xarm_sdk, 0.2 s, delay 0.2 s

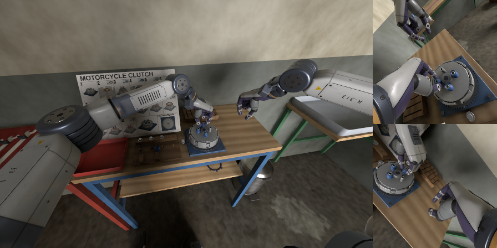R 525 -331 978, 0 0 -100, 94 34 0, 10, tips 15 29 124, 15 64 125, 6 44 74, -10 40 66, -21 39 60. L 561 -169 923, 0 -2 -100, -5 100 -2, 5, tips 16 -31 124, 16 -59 126, 7 -44 67, -10 -42 60, -21 -41 54. Base. Camera 133 -15 1307, 75 -13 -65, -18 -98 0
right.set_servo_cartesian([524.7, -330.7, 978.2, -179.9, 0.1, 110.2])
right.set_gripper_position(85)
right.move_thumb(15.0, 28.9, 124.4)
right.move_index(15.2, 63.5, 125.0)
right.move_middle(6.2, 43.5, 74.1)
right.move_ring(-10.0, 40.2, 66.0)
right.move_little(-21.3, 39.2, 59.6)
left.set_servo_cartesian([560.9, -169.4, 922.9, -178.6, 0.0, -177.4])
left.set_gripper_position(45)
left.move_thumb(15.7, -31.4, 124.0)
left.move_index(15.5, -59.4, 125.9)
left.move_middle(6.6, -43.6, 67.0)
left.move_ring(-10.1, -41.5, 60.0)
left.move_little(-21.4, -40.7, 53.9)
base.move(0.0, 0.0, 0.0)

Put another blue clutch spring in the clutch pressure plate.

right.set_servo_cartesian([525.0, -330.6, 977.9, -179.9, 0.1, 110.2])
right.set_gripper_position(83)
right.move_thumb(15.2, 28.9, 124.5)
right.move_index(14.8, 63.8, 125.0)
right.move_middle(6.4, 43.5, 73.8)
right.move_ring(-10.1, 40.2, 65.8)
right.move_little(-21.1, 39.2, 59.7)
left.set_servo_cartesian([561.0, -169.4, 923.4, -178.6, 0.0, -177.4])
left.set_gripper_position(89)
left.move_thumb(15.7, -26.8, 123.9)
left.move_index(14.8, -63.7, 125.8)
left.move_middle(6.5, -43.6, 67.2)
left.move_ring(-10.2, -41.5, 60.2)
left.move_little(-21.0, -40.7, 53.9)
